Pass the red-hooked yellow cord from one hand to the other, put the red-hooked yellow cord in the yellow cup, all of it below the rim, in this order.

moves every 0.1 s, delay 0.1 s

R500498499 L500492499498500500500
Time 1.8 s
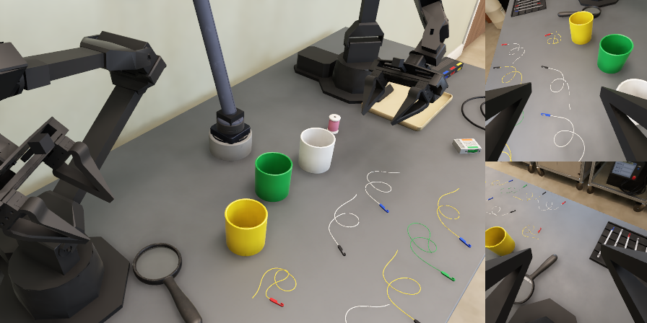C539 R463590338572568486485496401066 L569614425445566448443517581066

R501499497
R504501493500499500496
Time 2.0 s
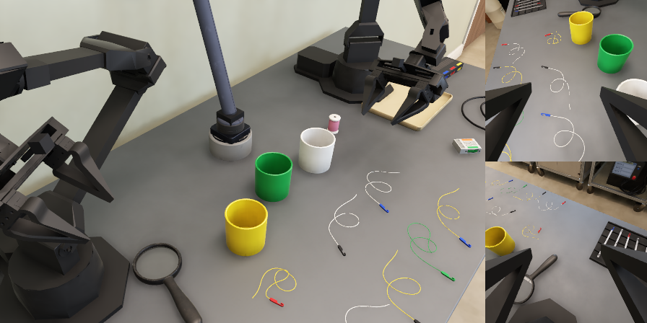C539 R463590338572568486485496401066 L569614425445566448443517581066

R508505485500498501500
R515510477501497502492
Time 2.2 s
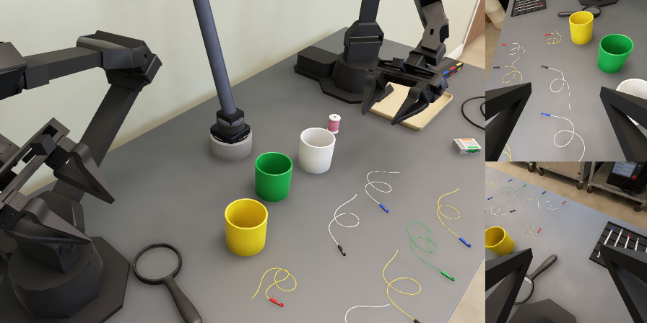C539 R464590337571569486485495401062 L569614425445566448443517581066

R525518471502495503500
R537525469502493504495
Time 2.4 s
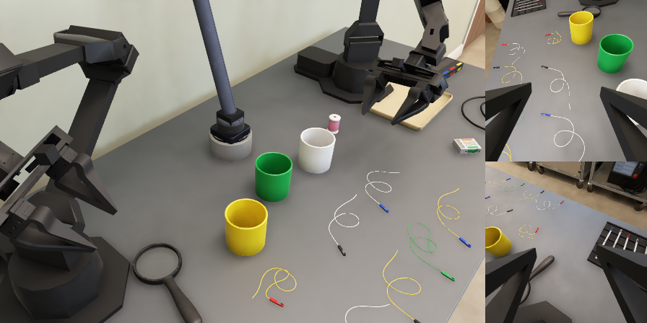C539 R466592334570570487486495401058 L569614425445566448443517581066

R549532476502492505500
R557536488502491506496
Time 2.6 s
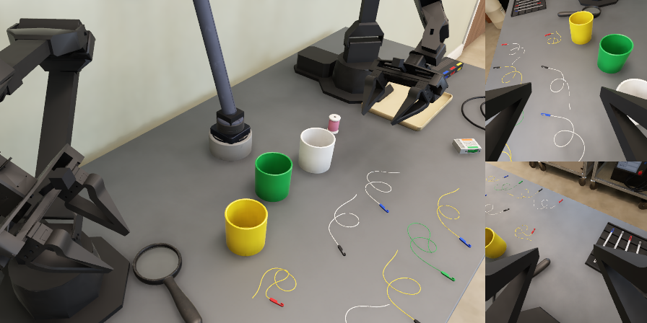C539 R471596329569572490489496401053 L569614425445566448443517581066

R560535504502491506500
R559532518501491506497
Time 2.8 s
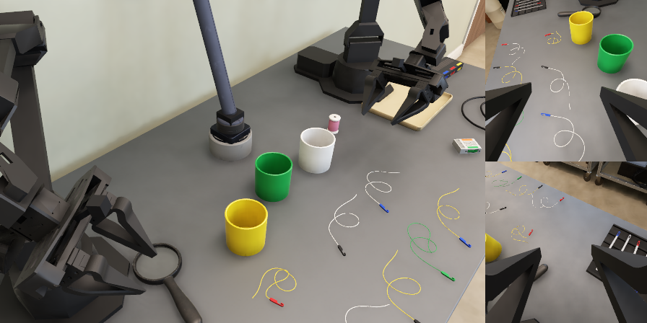C539 R480601326567574494493498400049 L569614425445566448443517581066

R557529530501491506500
R556527538500492505500
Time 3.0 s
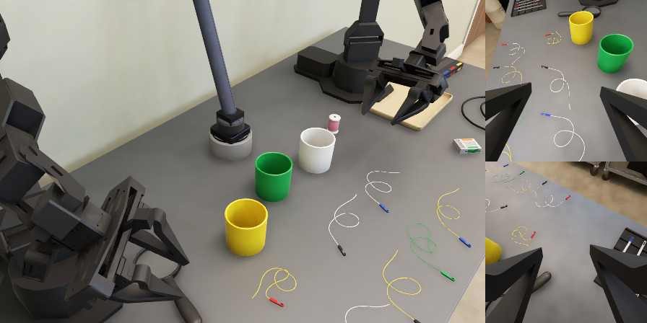C539 R489606329565576497497499400046 L569614425445566448443517581066

R554529542500492505500
R552532543499493505495
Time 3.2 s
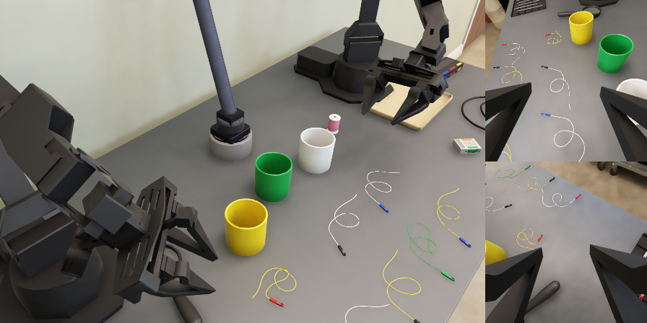C539 R497610334562578500500500400046 L569614425445566448443517581066

R548538541499493505500
R545544537499494505500
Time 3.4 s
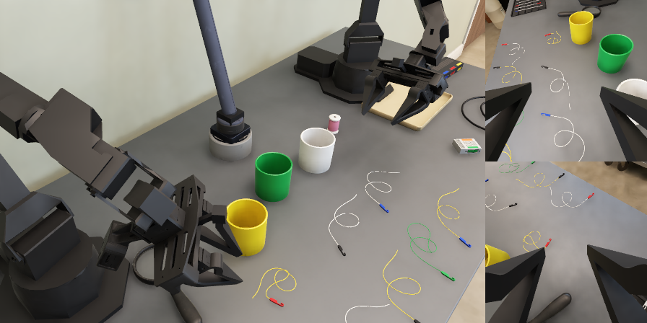C539 R505616341560580502503500400041 L569614425445566448443517581066

R539548530499495504500
R534552522499496504500
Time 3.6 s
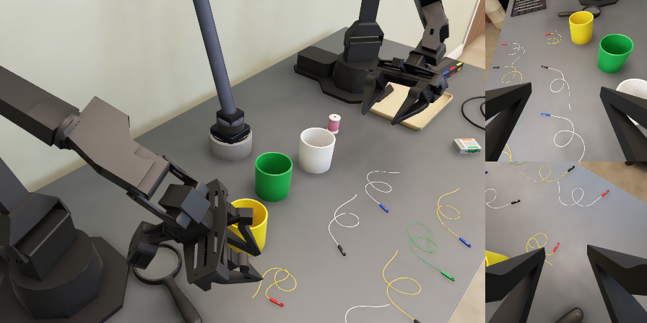C539 R512623346557582504506500400041 L569614425445566448443517581066

R526550515499497503500
R518547509500499503500
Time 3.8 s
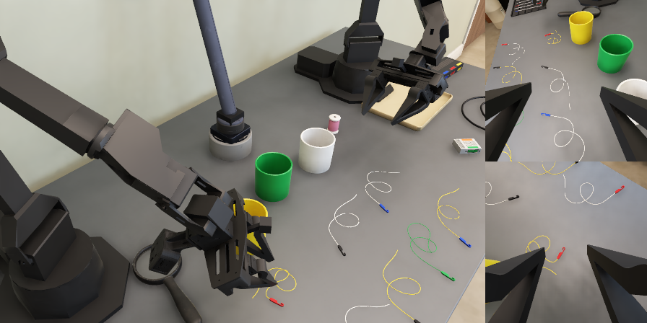C539 R517631350555583504509500400041 L569614425445566448443517581066

R510538505
R505530503500500502500
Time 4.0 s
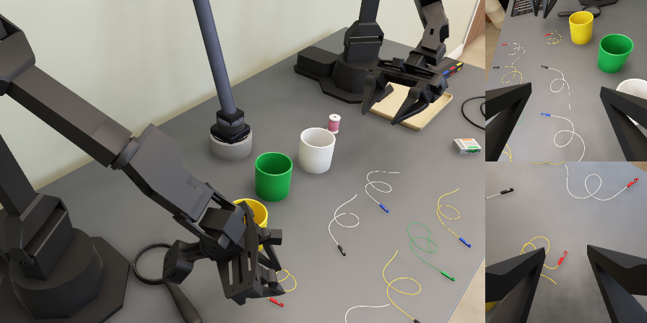C539 R520638351554584505510500400041 L569614425445566448443517581066

R503519501
R502511501
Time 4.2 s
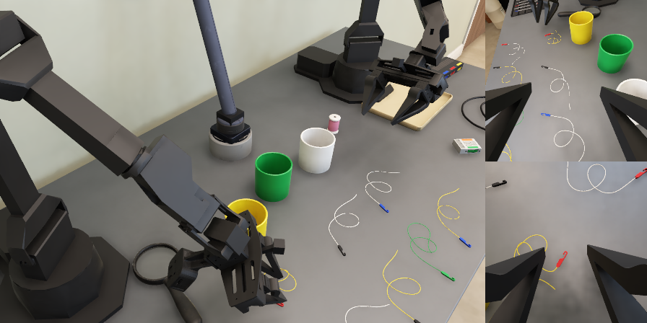C539 R520642351553585505510500400041 L569614425445566448443517581066

R501505500
hold
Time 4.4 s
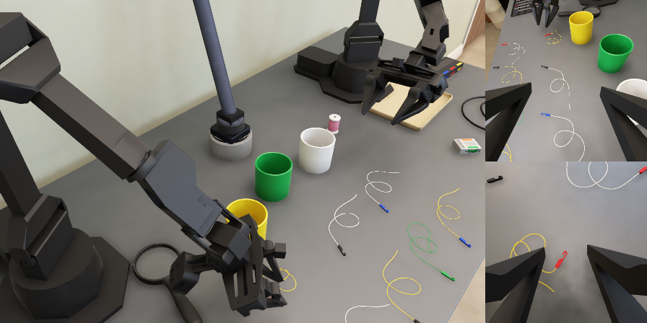C539 R520644351553585505510500400041 L569614425445566448443517581066

hold
R500504502
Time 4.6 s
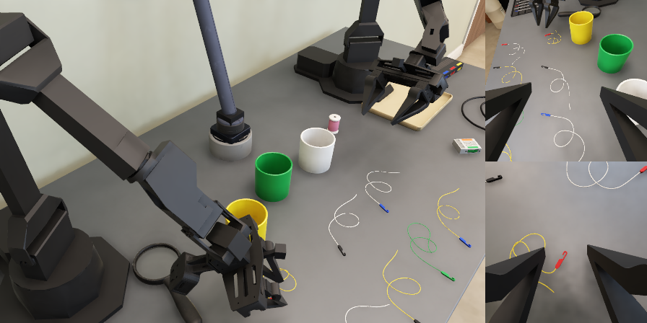C539 R521644351553585505510500400041 L569614425445566448443517581066

R500510504499499499500
R500515506498498499500
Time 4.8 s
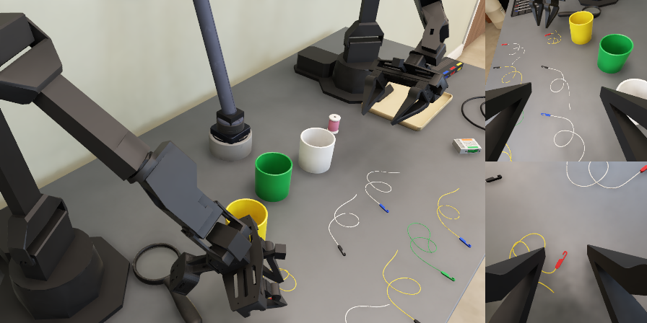C539 R521645352553585505510500400041 L569614425445566448443517581066

R500517506498498500500
R500516504499499500500
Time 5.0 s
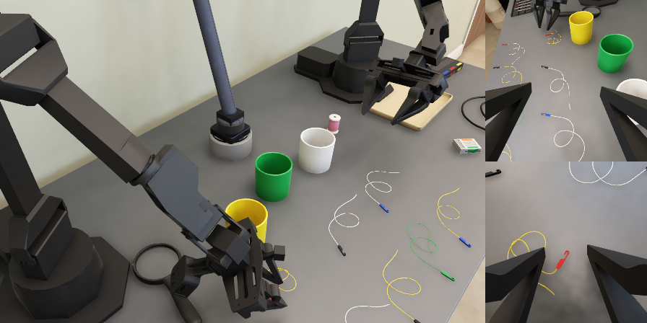C539 R521647352553585505511498401041 L569614425445566448443517581066

R500514503
R500511501500500500500
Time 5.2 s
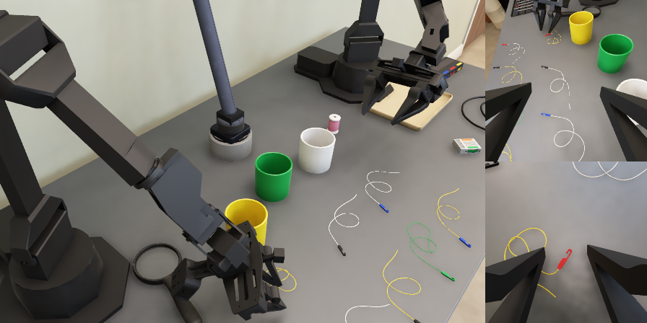C539 R521649353553585505513498401041 L569614425445566448443517581066

R500509501
R500507501
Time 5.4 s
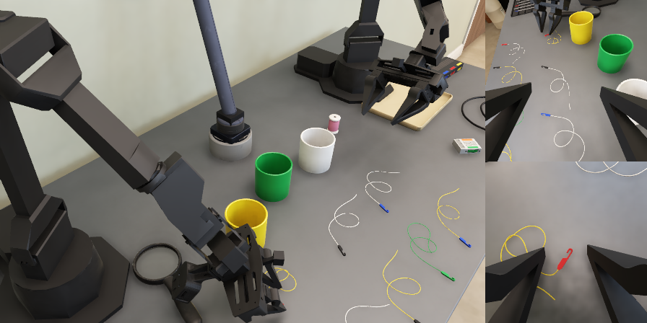C539 R521651353553585505513498401041 L569614425445566448443517581066

R500505500
R500504500
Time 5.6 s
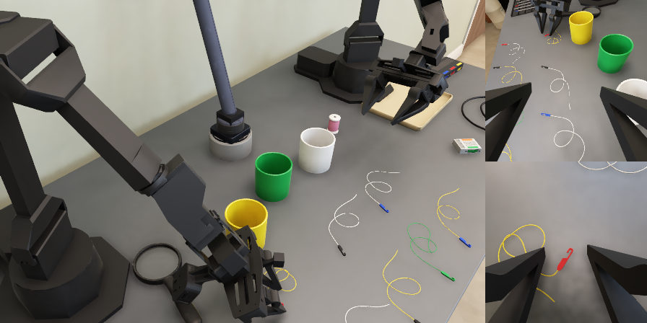C539 R521652353553585505513498401041 L569614425445566448443517581066

hold
hold
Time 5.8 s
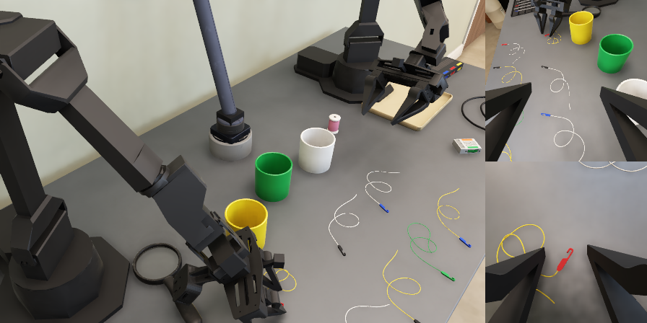C539 R521653353553585505513498401041 L569614425445566448443517581066

hold
R499501500499500500460
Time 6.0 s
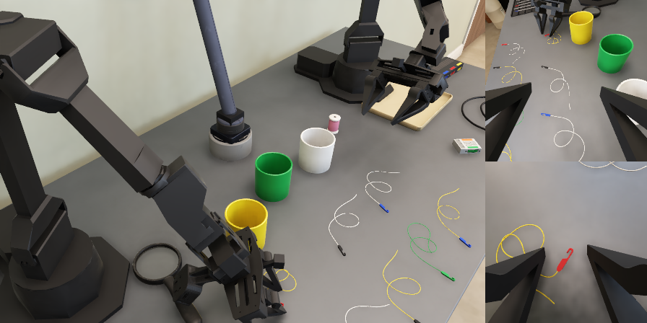C539 R521653353553585505512498401041 L569614425445566448443517581066

hold
hold
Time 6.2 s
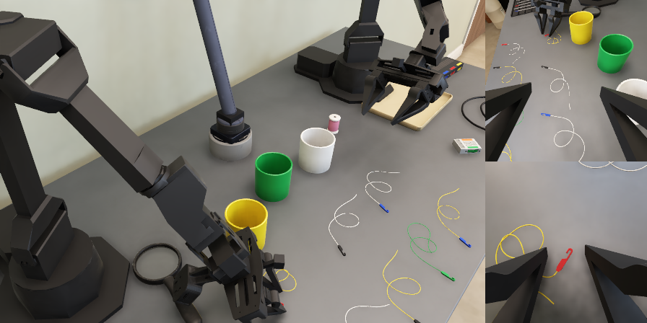C539 R521653353553585505512498401032 L569614425445566448443517581066

R499501500500500500500
hold
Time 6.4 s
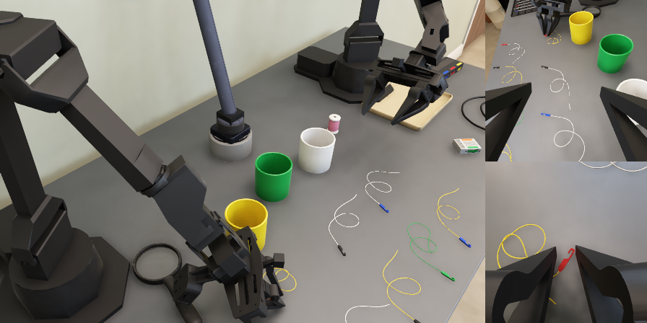C539 R521653354553585505513498401014 L569614425445566448443517581066

hold
hold
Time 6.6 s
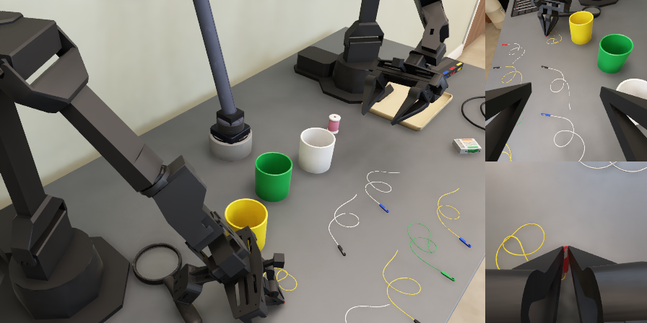C539 R521653354553584505513497401004 L569614425445566448443517581066

hold
hold
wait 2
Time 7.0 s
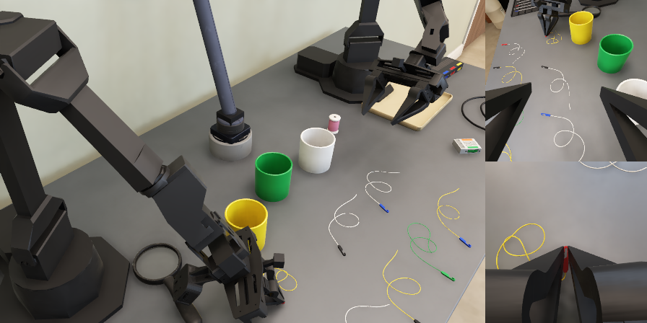C539 R521653354553584505513498401004 L569614425445566448443517581066

hold
hold
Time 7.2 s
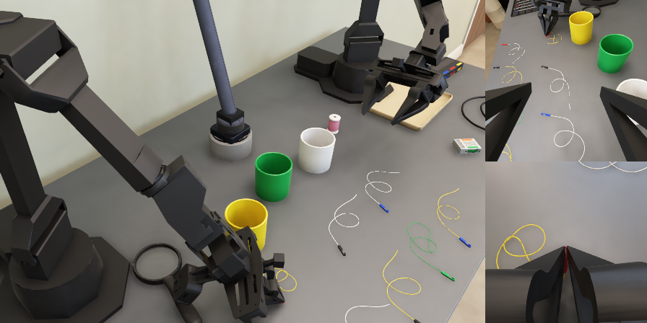C539 R521653354553584505512498401001 L569614425445566448443517581066

R499497500500499500500 L497490497498499501500
R499489502500498499500 L495488495498498501497
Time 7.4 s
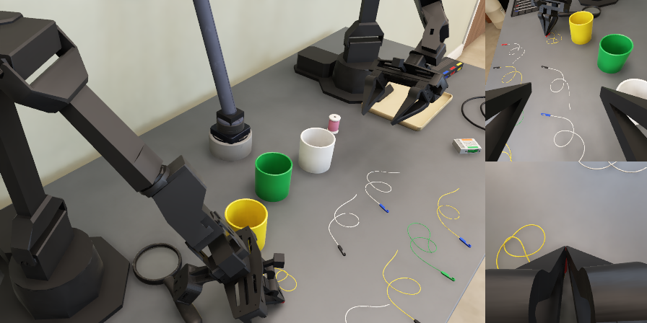C539 R521653354553584505512498401000 L569614425445566448443517581066

R500473504500496498500 L490485491498498502500
R502453506501494496500 L487481488497497502495
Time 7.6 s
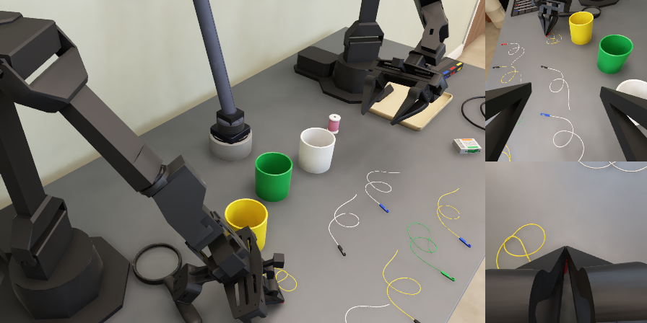C539 R521653354553585505513498401000 L568614425445566448443516580066

R506433508500492493500 L483477484497496503500
R510421508499491490500 L480476480497495504496
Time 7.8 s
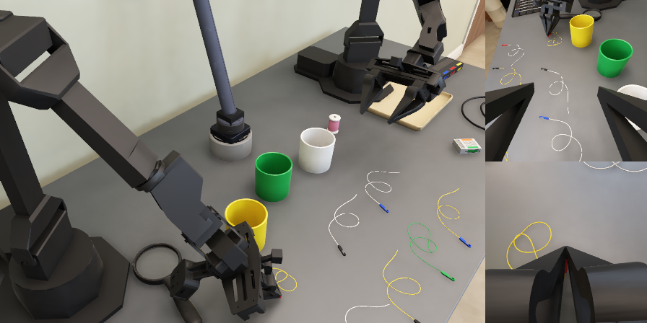C539 R520649355552585507514500401000 L567612424445565447441515579061

R511415509499491490500 L477474477498495504500
R511413511500491490500 L476473475498494504497
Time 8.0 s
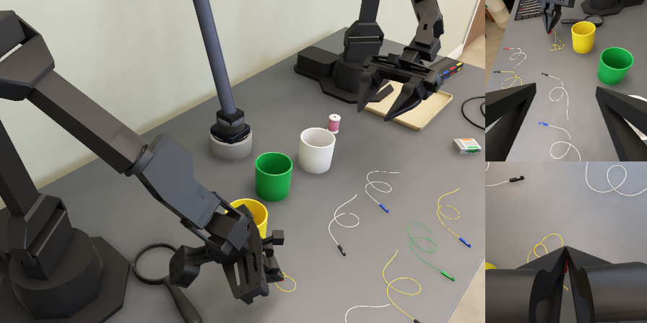C539 R520639357554584510519500402000 L564609422446564445439514578057

R511412513501491490500 L475472474498494505500
R511412515501491490500 L474471473497494505497
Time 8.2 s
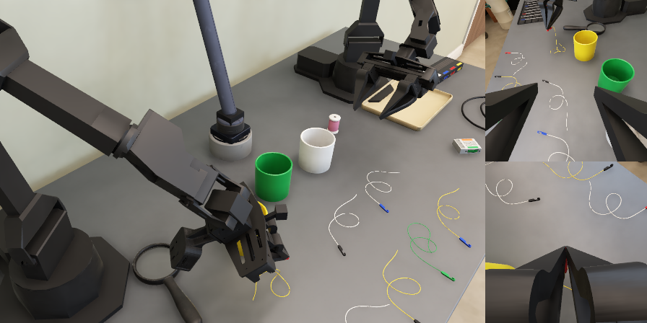C539 R522628358556582513523500403000 L560606419446563444436512576054

R510412518502491490500 L474471473497494505500
R509412520502491490500 L474471473498494505497
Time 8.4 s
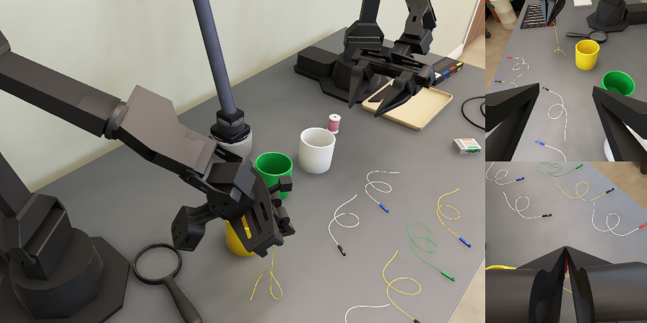C539 R523616360558580517528500404000 L557603415446561442433511573051

R508413522502491490500 L474471473498494505500
R508413523502491490500 L474471474498494505497
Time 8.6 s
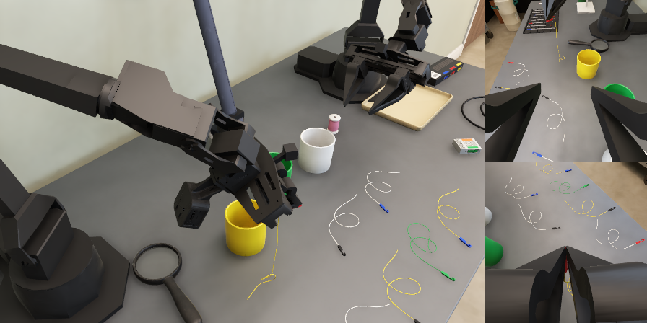C539 R525605363560578520532500405000 L553600411447560440430509571048

R509414526502491490500 L475471475497495505500
R509415529503492490500 L476471476497495505500
